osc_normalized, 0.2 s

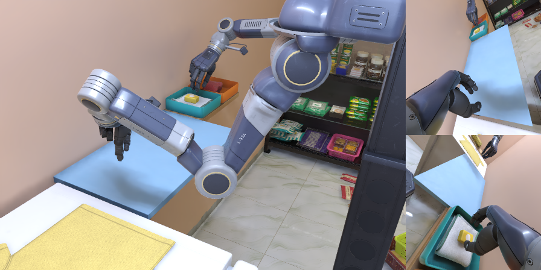R 564 -319 94, 24 4 -97, 7 100 6, 44, tips 15 17 125, 24 76 125, 6 76 126, -10 40 66, -22 39 59. L 468 269 124, 2 -3 -100, -50 87 -4, 27, tips 15 -26 124, 24 -68 125, 6 -68 125, -10 -41 66, -22 -40 59. Base. Camera -88 935 615, 40 -79 -46, -88 -47 5

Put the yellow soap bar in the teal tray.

[-0.220, -0.016, 0.072, 0.005, 0.061, -0.186, 0.09, 0.000, 0.000, 0.000, 0.000, 0.000, 0.000, 0.000, 0.000, 0.000, 0.000, 0.000, 0.000, 0.000, 0.000, 0.000, 0.000, 0.000, 0.000, 0.000, 0.000, 0.000, 0.44, 0.000, 0.000, 0.000, 0.000, 0.000, 0.000, 0.000, 0.000, 0.000, 0.000, 0.000, 0.000, 0.000, 0.000, 0.000, 0.000, 0.000, 0.000]
